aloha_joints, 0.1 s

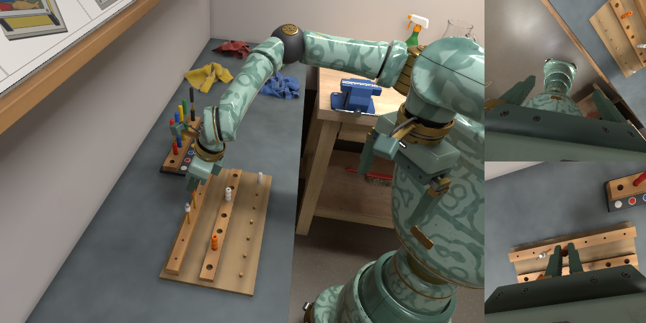R joints 102 45 -112 85 99 -81 103, 588 -337 986, 28 -19 -94, -57 -82 0, 12. L joints 128 13 -93 104 -92 105 -124, 349 -3 1199, 0 0 -100, 0 -100 0, 110. Torso joints 366. Base. Camera 737 230 1587, -33 -67 -67, -91 41 4
[2.229, 0.233, -1.628, 1.822, -1.602, 1.832, -2.161, 1.00, 1.785, 0.791, -1.954, 1.490, 1.724, -1.413, 1.794, 0.11, 0.366, 0.000, 0.000, 0.000]

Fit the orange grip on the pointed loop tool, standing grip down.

[2.229, 0.233, -1.627, 1.823, -1.602, 1.832, -2.160, 1.00, 1.807, 0.794, -1.949, 1.495, 1.749, -1.440, 1.793, 0.00, 0.366, 0.000, 0.000, 0.000]
